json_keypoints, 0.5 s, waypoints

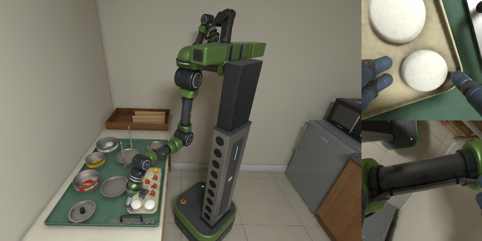R 276 -196 1514, 0 0 -100, 100 0 0, 126, tips 0 -75 146, 12 74 147, -12 74 147. L -3 647 856, 0 -1 -100, -36 93 0, 69, tips 0 44 145, 12 -43 147, -12 -42 147. Base. Camera -605 895 1697, 65 -59 -48, -66 -75 3
{"right": {"points": [276.1, -195.7, 1633.5, 202.6, -195.8, 1513.8, 348.7, -195.8, 1513.3], "thumb": [0.0, -74.8, 145.6], "index": [11.5, 73.6, 146.7], "middle": [-11.5, 73.6, 146.7]}, "left": {"points": [-2.9, 647.3, 976.1, -19.3, 688.3, 855.9, 12.8, 604.9, 856.3], "thumb": [0.0, 43.9, 145.5], "index": [11.5, -42.8, 146.7], "middle": [-11.5, -42.5, 146.7]}, "base": [0.0, 0.0, 0.000]}

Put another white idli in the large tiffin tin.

{"right": {"points": [276.1, -196.6, 1633.4, 202.7, -196.7, 1513.7, 348.8, -196.7, 1513.2]}, "left": {"points": [-0.4, 637.8, 966.9, -16.4, 679.7, 846.9, 16.2, 596.2, 846.9], "thumb": [0.0, 44.2, 145.5], "index": [11.5, -43.2, 146.7], "middle": [-11.5, -42.6, 146.7]}, "base": [0.0, 0.0, -0.001]}
